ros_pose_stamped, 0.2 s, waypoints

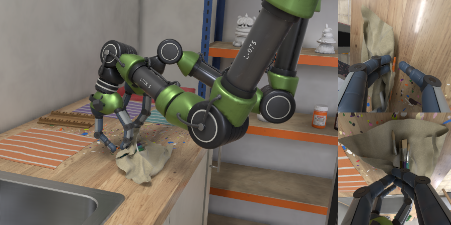R 500 -52 993, 2 37 -93, -100 0 -3, 0, tips 0 -8 145, 12 2 146, -12 4 147. L 498 48 962, -37 13 -92, 93 12 -36, 15, tips 0 17 146, 12 -15 146, -12 -16 147. Base. Camera 86 950 1330, 28 -92 -27, -95 -30 5
right_pose: {position: {x: 0.5001, y: -0.0523, z: 0.9927}, orientation: {x: -0.696, y: 0.692, z: 0.126, w: 0.144}}
right_gripper: {position: 0.0000}
right_thumb: {thumb_x: 0.0000, thumb_y: -0.0081, thumb_z: 0.1450}
right_index: {index_x: 0.0115, index_y: 0.0024, index_z: 0.1464}
right_middle: {middle_x: -0.0115, middle_y: 0.0038, middle_z: 0.1471}
left_pose: {position: {x: 0.4979, y: 0.0483, z: 0.9616}, orientation: {x: -0.657, y: -0.727, z: 0.080, w: 0.184}}
left_gripper: {position: 0.0150}
left_thumb: {thumb_x: 0.0000, thumb_y: 0.0166, thumb_z: 0.1455}
left_index: {index_x: 0.0115, index_y: -0.0151, index_z: 0.1464}
left_middle: {middle_x: -0.0115, middle_y: -0.0160, middle_z: 0.1466}
base: {forward: 0.0000, left: 0.0000, turn_left: 0.000}

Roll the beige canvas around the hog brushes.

right_pose: {position: {x: 0.5002, y: -0.0523, z: 0.9928}, orientation: {x: -0.696, y: 0.692, z: 0.126, w: 0.144}}
right_thumb: {thumb_x: 0.0000, thumb_y: 0.0059, thumb_z: 0.1380}
right_index: {index_x: 0.0115, index_y: -0.0086, index_z: 0.1412}
right_middle: {middle_x: -0.0115, middle_y: -0.0091, middle_z: 0.1411}
left_pose: {position: {x: 0.4971, y: 0.0495, z: 0.9594}, orientation: {x: -0.657, y: -0.727, z: 0.080, w: 0.184}}
left_gripper: {position: 0.0156}
left_thumb: {thumb_x: 0.0000, thumb_y: 0.0171, thumb_z: 0.1454}
left_index: {index_x: 0.0115, index_y: -0.0144, index_z: 0.1468}
left_middle: {middle_x: -0.0115, middle_y: -0.0161, middle_z: 0.1466}
